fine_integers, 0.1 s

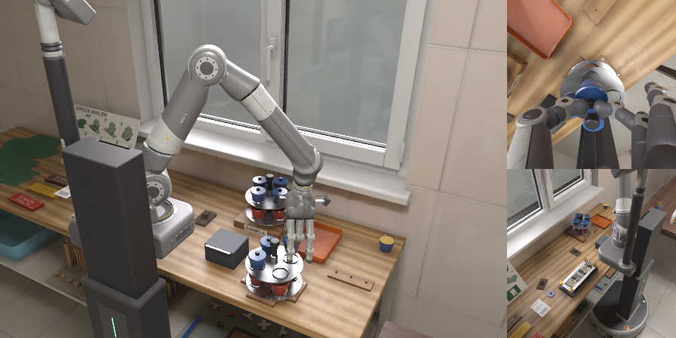R 282 -369 178, -9 11 -99, -77 -64 0, 7, tips 0 -17 157, 30 100 175, 0 13 159, -30 99 175. Base. Camera -849 -876 1098, 76 44 -48, 49 -87 0
28172,-36911,17811,-27895,13001,1949,677,0,-1666,15675,3034,9996,17451,0,1341,15944,-3034,9938,17494,0,0,0

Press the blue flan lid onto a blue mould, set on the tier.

28178,-36925,15298,-27915,13011,1905,0,0,-280,14873,3034,9958,17471,0,-869,14444,-3034,9921,17504,-9,-1,1
